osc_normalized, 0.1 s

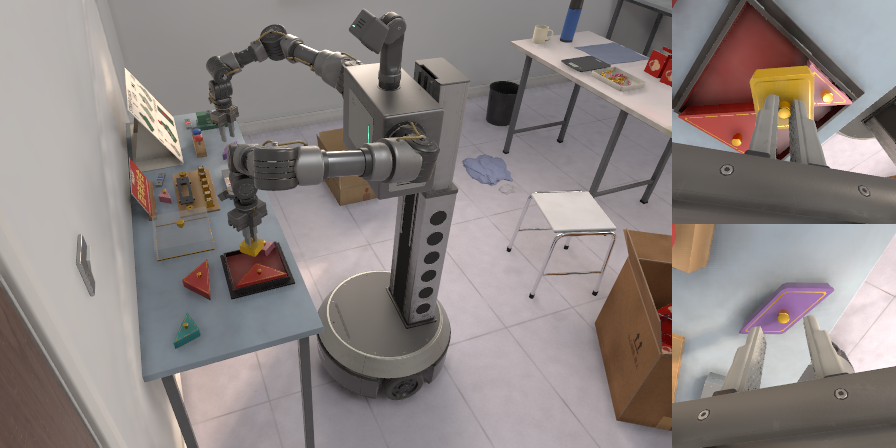R 491 -590 79, 0 0 -100, -77 -64 0, 36. L 505 89 95, 0 0 -100, -86 -51 0, 12. Base. Camera 589 1271 1096, -22 -74 -63, -96 29 0

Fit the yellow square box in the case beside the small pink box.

[0.000, 0.000, 0.000, 0.000, 0.000, 0.000, 0.34, -0.001, 0.001, -0.017, 0.000, 0.000, 0.000, 1.00, 0.000, 0.000, 0.000]
